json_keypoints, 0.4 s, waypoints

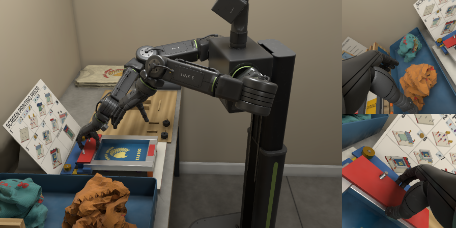R 657 -2 99, 0 0 -100, 96 -27 0, 47, tips 12 9 104, 20 69 106, 6 69 105, -8 35 47, -18 35 42. L 501 286 360, 0 0 -100, -100 0 0, 81, tips 13 10 103, 18 -89 104, 3 -90 105, -11 -90 102, -24 -88 86. Base. Camera 568 1341 962, -16 -86 -48, -98 19 -2
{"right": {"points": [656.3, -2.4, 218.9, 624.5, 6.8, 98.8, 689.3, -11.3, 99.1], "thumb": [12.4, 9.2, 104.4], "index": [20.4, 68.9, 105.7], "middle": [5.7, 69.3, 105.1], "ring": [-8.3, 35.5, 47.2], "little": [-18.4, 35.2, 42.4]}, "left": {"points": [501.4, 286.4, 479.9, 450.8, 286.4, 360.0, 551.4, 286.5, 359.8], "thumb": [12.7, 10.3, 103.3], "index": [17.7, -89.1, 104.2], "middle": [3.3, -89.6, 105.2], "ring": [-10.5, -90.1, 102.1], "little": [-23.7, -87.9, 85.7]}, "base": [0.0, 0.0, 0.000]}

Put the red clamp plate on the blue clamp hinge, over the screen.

{"right": {"points": [642.9, -7.6, 239.8, 606.3, -0.6, 119.7, 680.3, -14.4, 119.9], "thumb": [12.4, 5.7, 104.5], "index": [20.4, 73.7, 106.0], "middle": [5.8, 74.0, 105.6], "ring": [-8.4, 34.8, 47.9], "little": [-18.1, 35.2, 42.3]}, "left": {"points": [501.6, 286.2, 479.9, 451.0, 286.3, 360.0, 551.6, 286.4, 359.7]}, "base": [0.1, 0.2, 0.000]}
